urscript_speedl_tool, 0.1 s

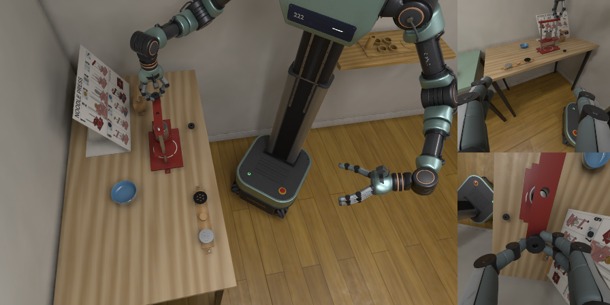R -240 881 824, 0 100 0, -91 0 -42, 19, tips 0 -18 144, 12 18 146, -12 19 147. L 436 897 467, -89 41 17, 24 11 97, 126, tips 0 75 145, 12 -74 147, -12 -74 147. Base. Camera 1152, 4 84 54, 100 -5 0

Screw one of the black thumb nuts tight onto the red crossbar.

speedl(in_tool([0.005, 0.001, 0.001, -0.01, 0.00, 1.98]), a=5) # right
rq_move(247) # right
set_thumb([0.000, 0.000, 0.000]) # right
set_index([0.000, 0.000, 0.000]) # right
set_middle([0.000, 0.000, 0.000]) # right
speedl(in_tool([0.000, 0.000, 0.000, 0.00, 0.00, 0.00]), a=5) # left
rq_move(0) # left
set_thumb([0.000, 0.000, 0.000]) # left
set_index([0.000, 0.000, 0.000]) # left
set_middle([0.000, 0.000, 0.000]) # left
set_base([0.000, 0.000, 0.00])
